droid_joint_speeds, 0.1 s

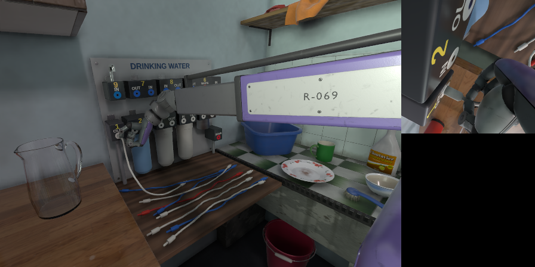R joints -5 84 222 48 -66 99, 828 233 244, 32 94 -7, 2 -9 -100, 0, tips 17 41 103, 19 55 104, 7 32 71, -8 29 65, -18 31 58. Torso joints 708. Base. Camera 128 370 462, 77 -56 -31, -60 -80 -3

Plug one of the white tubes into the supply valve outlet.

[0.00, 0.00, 0.000, 0.00, 0.00, 0.00, 0.97, -0.005, -0.071, 0.016, -0.015, 0.069, 0.026, -0.001, 0.011, 0.028, 0.000, 0.005, 0.038, -0.002, 0.007, 0.044, 0.000, 0.000, 0.000, 0.00]
